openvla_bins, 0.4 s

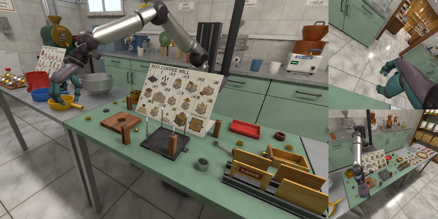R -367 -38 580, -6 91 42, -61 30 -73, 34, tips 15 23 124, 24 71 126, 7 71 125, -10 40 66, -22 39 60. Base. Camera 419, 4 -89 -45

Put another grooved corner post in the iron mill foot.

165 102 190 134 58 92 102 128 128 128 128 128 128 128 128 128 128 128 128 128 128 128 128 128 128
